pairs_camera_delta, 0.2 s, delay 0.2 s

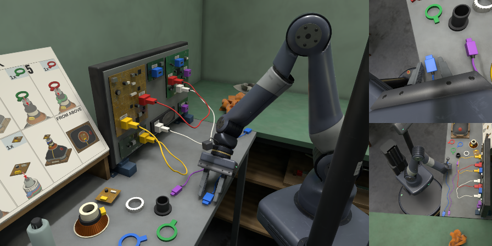R 74 220 772, -32 93 -17, -88 -22 43, 39. Camera 552, 0 -90 -44

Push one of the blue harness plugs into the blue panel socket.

position x=+0 y=+3 z=-1 rotation rx=+0.3 ry=+0.0 rz=+0.0
